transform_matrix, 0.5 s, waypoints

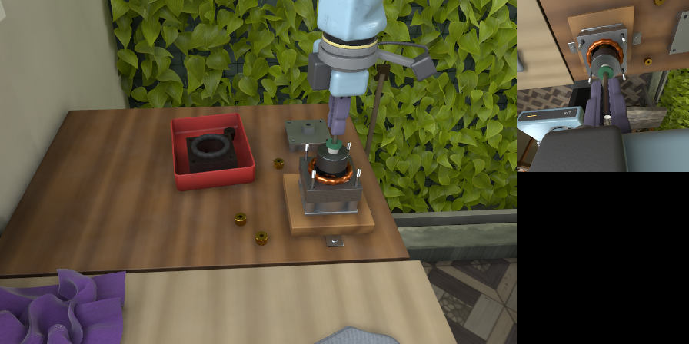R 483 -257 156, 0 0 -100, 8 -100 0, 7. Camera 618 214 463, -5 -77 -63, -100 6 1
matrix: 0.997 0.080 -0.002 0.483 0.080 -0.997 -0.001 -0.257 -0.002 0.001 -1.000 0.156; gripper: 0.007

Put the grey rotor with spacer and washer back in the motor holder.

matrix: 0.997 0.079 -0.002 0.483 0.079 -0.997 -0.002 -0.257 -0.002 0.001 -1.000 0.145; gripper: 0.000
